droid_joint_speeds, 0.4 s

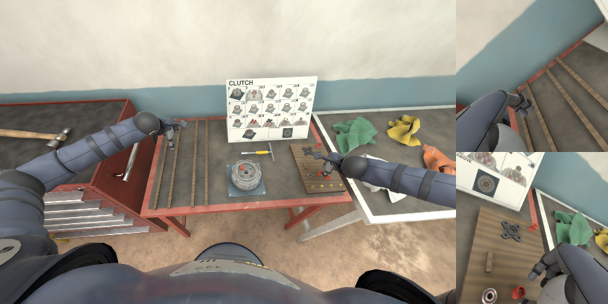R joints 71 68 -108 107 25 -52 93, 499 -376 858, 0 -1 -100, 93 -36 0, 15, tips 15 26 125, 15 68 126, 7 43 74, -10 40 66, -21 39 60. L joints 45 54 -59 106 33 -68 59, 561 277 928, 0 0 -100, -99 -15 0, 84, tips 15 3 125, 24 -97 126, 6 -97 125, -10 -40 66, -22 -39 60. Torso joints 774. Base. Camera 123 6 1476, 58 5 -82, 8 -100 0

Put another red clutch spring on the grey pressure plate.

[-0.01, -0.07, -0.09, -0.06, -0.08, 0.03, 0.12, 0.84, 0.000, 0.000, 0.000, 0.000, 0.000, 0.000, 0.000, 0.000, 0.000, 0.000, 0.000, 0.000, 0.000, 0.000, 0.000, 0.00, 0.00, 0.00, 0.00, 0.00, 0.00, 0.00, 0.13, 0.000, 0.000, 0.000, 0.000, 0.000, 0.000, 0.000, 0.000, 0.000, 0.000, 0.000, 0.000, 0.000, 0.000, 0.000, -0.001, 0.000, 0.000, 0.000]
